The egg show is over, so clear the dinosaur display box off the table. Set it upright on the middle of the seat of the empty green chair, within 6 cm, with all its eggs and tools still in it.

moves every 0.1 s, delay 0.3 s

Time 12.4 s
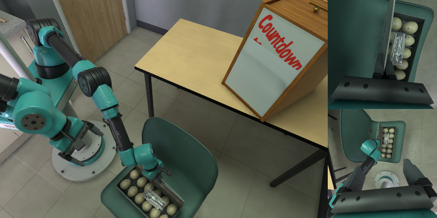C554 R437651321545589492458513410094 L490761328530590468436494423003

L500504500500500499540
L500503500500500499540
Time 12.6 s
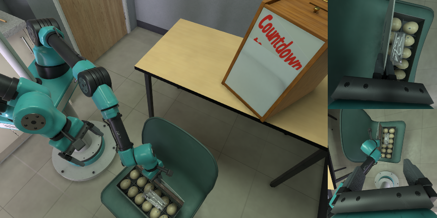C554 R437651321545589492458513410094 L490761328530590468436494423003

L500501500500500500540
L500498500499500500540
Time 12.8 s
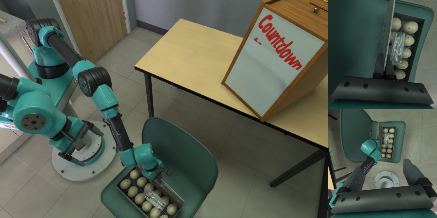C554 R437651321545589492458513410094 L490761328530590468436494423004

L498492502499500500540
L495484505500500500540
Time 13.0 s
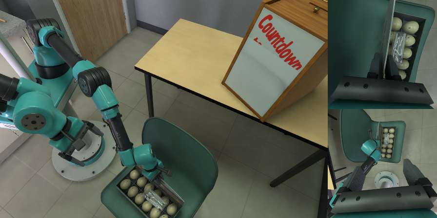C554 R437651321545589492458513410094 L490761328530590469436495423021

L492475508500500500540
L489467511500500500540
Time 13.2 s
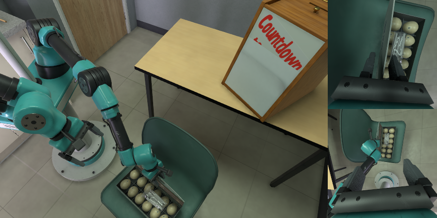C554 R437651321545589492458513410094 L490761328530590468436494423039

L487460514500500500532
L487458514
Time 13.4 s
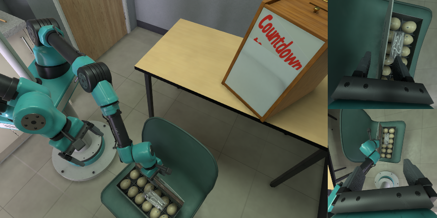C554 R437652321545589492458513410094 L488756330530590469436495423057

L489460513
L490466511
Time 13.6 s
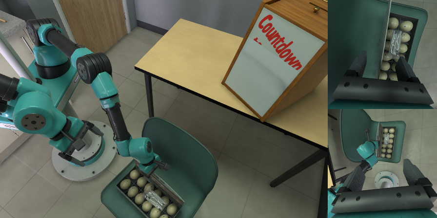C554 R437652321545589492458513410094 L486748332531590468436495423075

L492474508
L495483505
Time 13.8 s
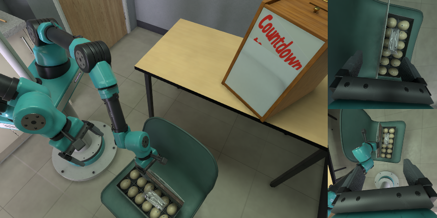C554 R437652321545589492458513410094 L484739335531590468436495423093

L497492503
hold
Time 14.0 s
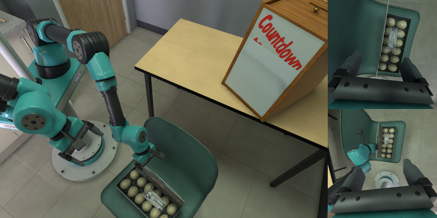C554 R437651321545589492458513410094 L482732337531590468436495423094

hold
hold
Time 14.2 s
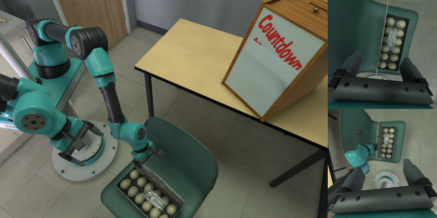C554 R437651321545589492458513410094 L481729338531590468436495423094

hold
hold
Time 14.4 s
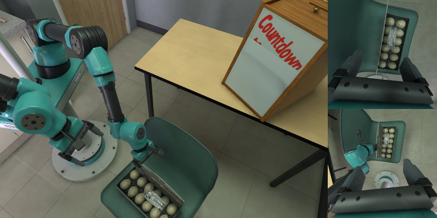C554 R437651321545589492458513410094 L480729338531590468436495423094

hold
hold
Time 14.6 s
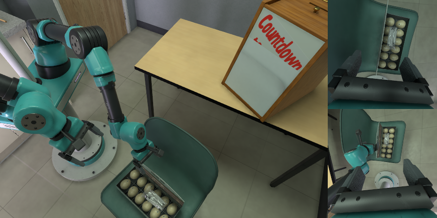C554 R437651321545589492458513410094 L480729338530590468436495423094

hold
hold
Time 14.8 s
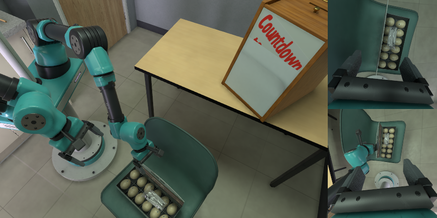C554 R437651321545589492458513410094 L480729338530590468436495423094

hold
hold
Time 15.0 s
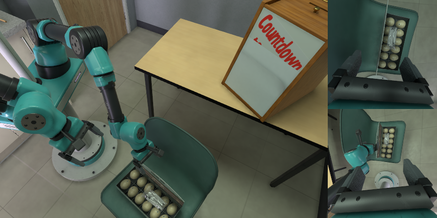C554 R437651321545589492458513410094 L480729338530590468436495423094

done
